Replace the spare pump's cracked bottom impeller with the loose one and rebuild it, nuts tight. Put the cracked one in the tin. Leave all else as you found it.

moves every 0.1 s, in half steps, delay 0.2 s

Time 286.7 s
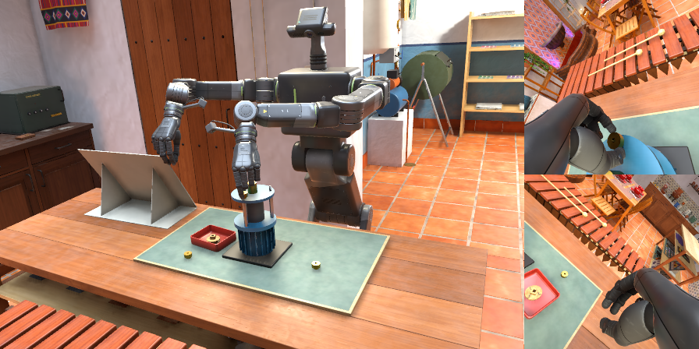C520 R418601588500600500467500406011t515534624i524560625m506560625r490540566l479539560e417559689 L477612533499600500504500600012t515473624i515434625m507456573r490460565l479461559e558568569

Lt500495498i500506498m500500499r500500499l500500499
Lt501491497i501510497m500500497r500500497l501500497
Lt500489497i501511497
L505498502502532499500m500500497r500500497l501499497
L505498502502578499500m500500497r500500497l501500497e571500458
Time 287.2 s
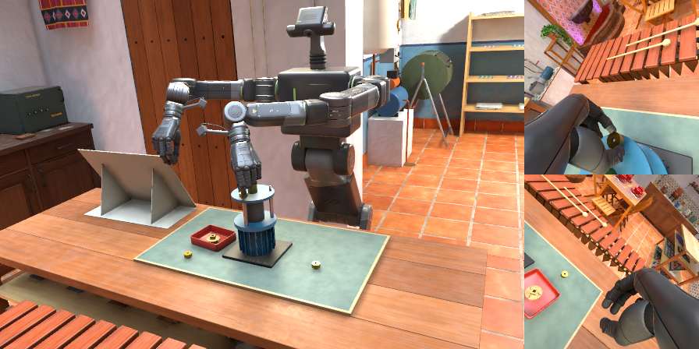C520 R418601588500600500467500406011t515534624i524560625m506560625r490540566l479539560e417558689 L477612533499600500476500597009t516470624i515436625m507456572r490460564l479461558e550566574

L507498501500608500500m500500497
L507498501500618500500m500500497r500500497l500500498
L505498502500614500500
L504498500500606500500m500500497r500499497l500499498e563508482
L504498500501598502500
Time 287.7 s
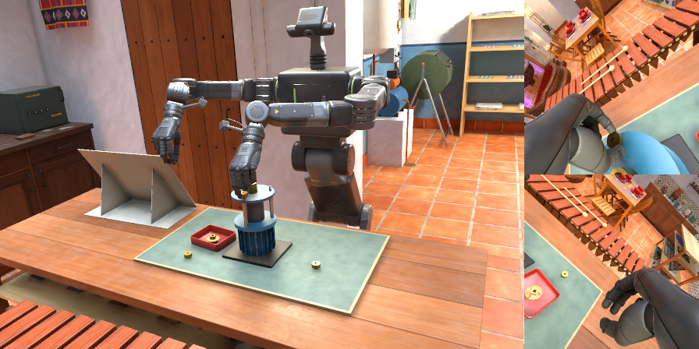C520 R419601588500600500467500406011t515534624i524560625m506560625r490540566l479539560e417558689 L477612534501600500549500587008t517469624i515436625m507456568r490460560l479461554e567567565

L504496498501594502500m500500497r500499498l500499498
L504498498501590502500
L504498498501590502500
L503496496501590502500t498490497m500499498r500499499l500499499
L501498497501586502500t498493498i501508498m500499499
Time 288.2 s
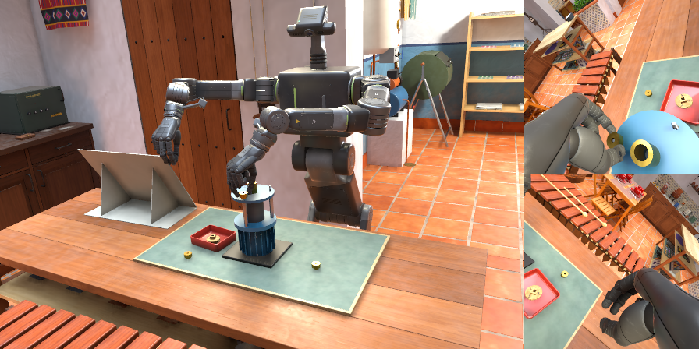C520 R418601588500600500467500406011t515534624i524560625m506560625r490540566l479539560e417558689 L477612534501600500595499530008t517469624i515436625m507456564r490459557l478460552e575571562

L502496499499556503500t499497499i500503499
L502496499499518503500t499500500i500499500m500501501r500501501l500501501
L504496498499470503500t499500500i500498500e533498486
L504496498500434500500t499501500i500497500
L505494502501416502500t499501499i500497500
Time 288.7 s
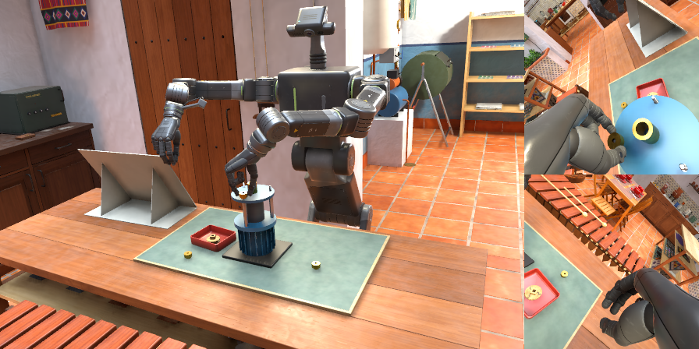C520 R418601588500600500467500406011t515534624i524560625m506560625r490540566l479539560e417558689 L477612534501600500598499478011t518472624i515436625m507456563r490459557l478459551e565572566

L502494504501412502500
L500494504501412502500t499502500m500500503r500500502l501500502e516496497
L500496504500406500500t499502500i500499500m500500506r500502503l501500503e485522505
L502498504500396500500m499500506r500500505l500501503
L502496499500388500500t499501500m499500506r500500504l500501505
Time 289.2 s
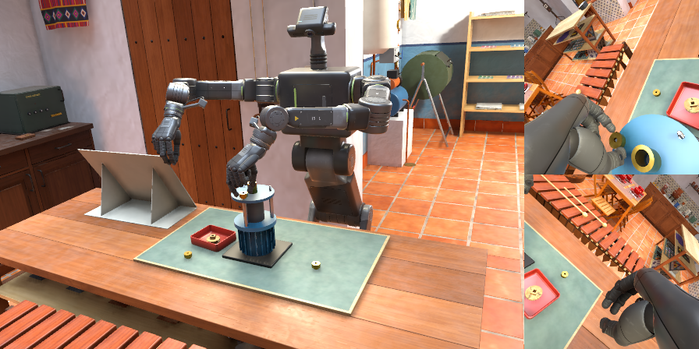C520 R418601588500600500467500406011t515534624i524560625m506560625r490540566l479539560e417559689 L477611534500600500587500549014t516474624i515432625m507456565r490460559l478460553e576570562

L502498499500384500500i500499500m499500506r500499505
L503502501499380498500t499497500i500504500m500500504l501500504
L504502503499380498500i500504500e388476553
L504500504499410498500
L505496502499454498500t500497500i500504500
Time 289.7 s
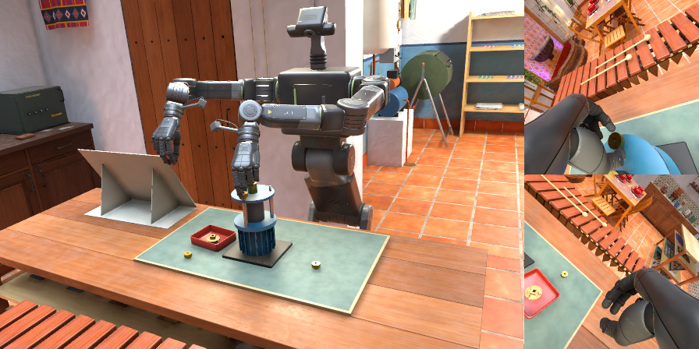C520 R418601588500600500467500406011t515534624i524560625m506560625r490540566l479539560e417559689 L477612533499600501517500599015t515474624i515431625m506457574r490460565l478461559e561571568

Lt500498501i500499500
Lt500498501
L505500502500528500500t500500499i500503500e528494484
L501500502500574500500t500495498i500508498m500500499r500500499l500500499
L504498500500606500500t501491497i502513497m500500497r500500497l500500497
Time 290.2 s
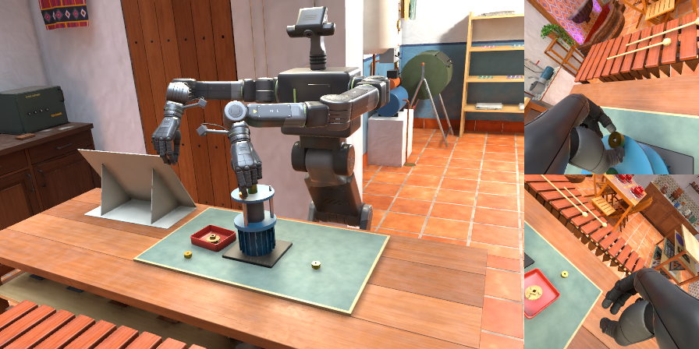C520 R418601588500600500467500406011t515534624i524560625m506560625r490540566l479539560e417559689 L477612533500600500476500597011t515471625i515434625m506456574r490460566l479461560e550568574

L505500502503618501500t501489498
L504498503501614502500i502511497m500500497r500500497
L504498503501610502500m500500497r500500497l501499498
L504498503501604502500m500500497l501499498
L503498501501596502500t499491497m500500497r500500497l501499498
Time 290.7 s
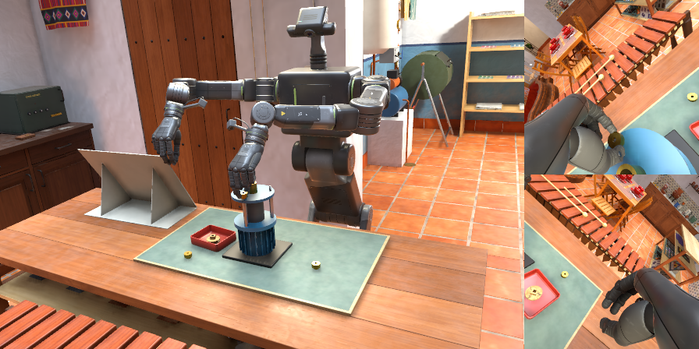C520 R419601588500600500467500406011t515534624i524560625m506560625r490540566l479539560e417558689 L477612534501600500563500577008t516470624i516436625m506456571r490460562l479461557e570570564

L503498501501592502500m500500497r500500497l500500498
L503498501501592502500
L503498501501592502500t500490497m500500497r500499497l500500498e447496515
L503498501499582503500t500493498i501508498m500500498r500499499
L503496501499552503500t500498500i500502500m500500501r500500501l500500501
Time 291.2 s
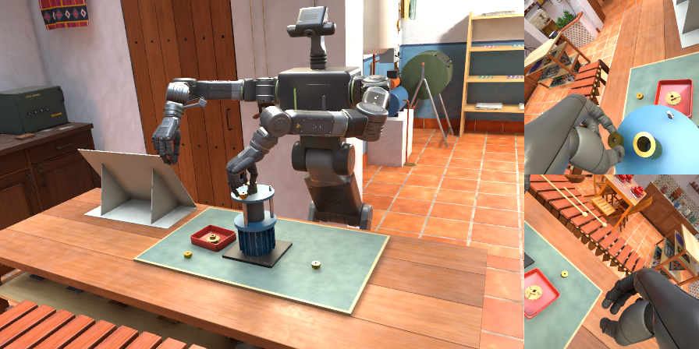C520 R418601588500600500467500406011t515534624i524560625m506560625r490540566l479539560e417558689 L477612534501600501600499505009t515470624i516436625m507456566r491460558l479460553e572575563

L503496501498512501500t499500500i500499500
L503496501497464499500t500501500i500498500
L504496500500430500500t500501500i500497500
L505496502500414500500t500501500i500497500e556490482
L504496503500410500500t500502500e533494490
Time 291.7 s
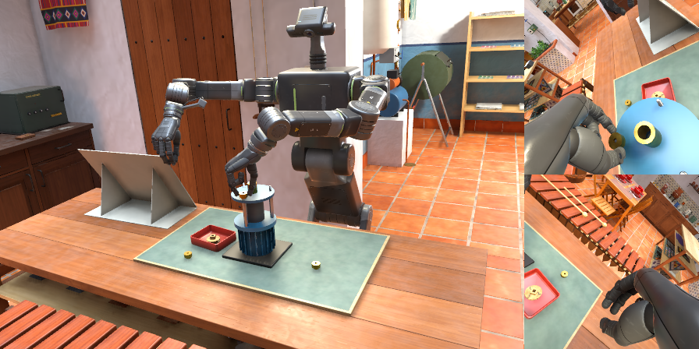C520 R418601588500600500467500406011t515534624i524560625m506560625r490540566l479539560e417558689 L477612534501600500599499484012t516473624i516435625m507456566r491460559l479460554e567574565

L502494504500408500500i500498500m500500502r500500502l500500502e511506499
L501496502501402502500
L501496502498396501500m500500504l501501502
L501498502500390500500t500501500m500500502r499500503l501501503
L501500502500386500500t499499500i499501500m500500505r499500505l500501504
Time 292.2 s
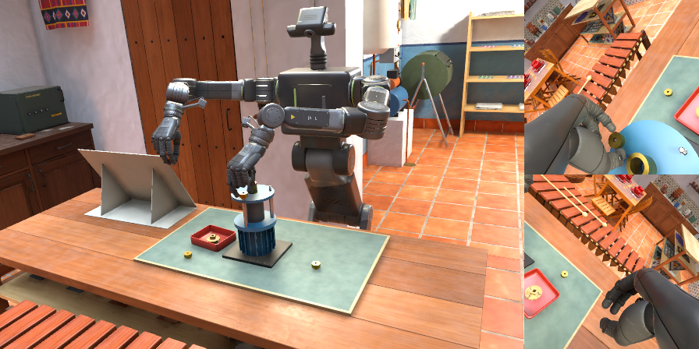C520 R418601588500600500467500406011t515534624i524560625m506560625r490540566l479539560e417559689 L477612534500600501574499567015t515474624i516431625m507456568r491460561l478460556e574574563

L503502501500384500500t499495500i499505500
L504502503499384498500t500495500e392476553
L504500503499414498500t500495500i500505500r500500501e414468547
L505496502499460498500t501500500i500502500
Lt501496499i501507498r500500499l501500499
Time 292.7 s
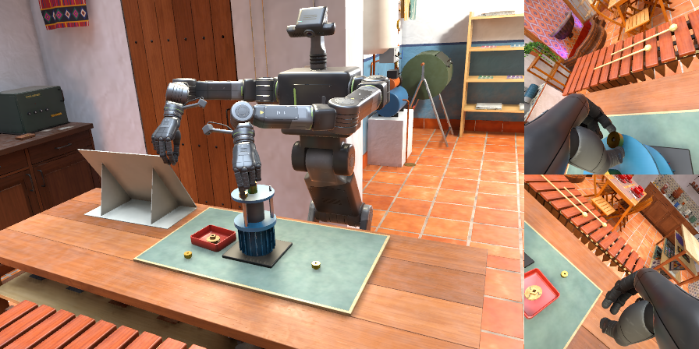C520 R418601588500600500467500406011t515534624i524560625m506560625r490540566l479539560e417559689 L477612534499600500485500599011t515471624i515434626m507456574r490460566l478461560e555571571

Lt501492498i502511497m500500497r500500497l501500497
Li501509498
L504496503500512500500t500490497i501509497m500500497r500500497
L502496504500554500500t500489497i501510497m500500497r500500497l501499497
L504498503502594499500m500500497
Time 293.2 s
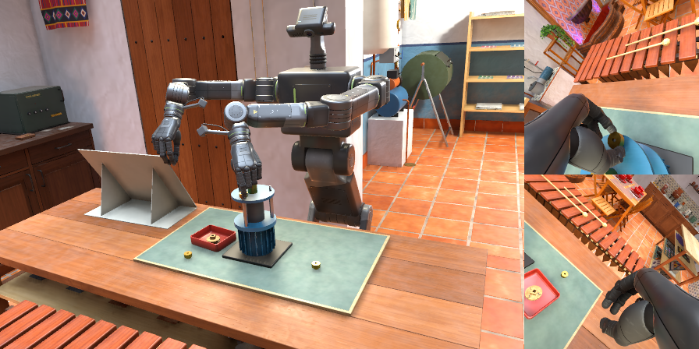C520 R418601588500600500467500406011t515534624i524560625m506560625r490540566l479539560e417558689 L477612533500600500477500597010t516471624i515436626m507456571r490460563l479461557e550568574

L505498502502616499500i502511497m500500497r500500497e596510455
L505498502500616500500m500500497r500499497l500500498
L503496501501612502500e569512477
L503496501501606502500t498491497m500500497r500499497l500500498e548504485
L503496501501598502500
